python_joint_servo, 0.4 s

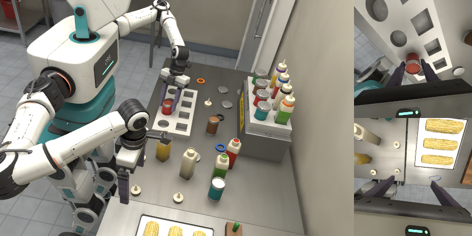R joints 108 76 -90 119 -77 103 -135, 360 -345 1057, 0 0 -100, 0 -100 0, 128. L joints 99 63 -110 124 -81 68 -52, 345 200 917, -8 -25 -96, 95 -33 0, 55. Torso joints 388. Base. Camera 526 -849 1780, -9 75 -66, 97 21 11
right.servo_j([1.886, 1.323, -1.563, 2.082, -1.345, 1.804, -2.355])
right.gripper.move(0.128)
left.servo_j([1.726, 1.105, -1.915, 2.165, -1.414, 1.190, -0.912])
left.gripper.move(0.055)
torso.move(0.388)
base.move(0.000, 0.000, 0.000)

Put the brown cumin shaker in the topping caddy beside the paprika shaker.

left.servo_j([1.740, 1.108, -1.906, 2.170, -1.399, 1.206, -0.908])
left.gripper.move(0.062)
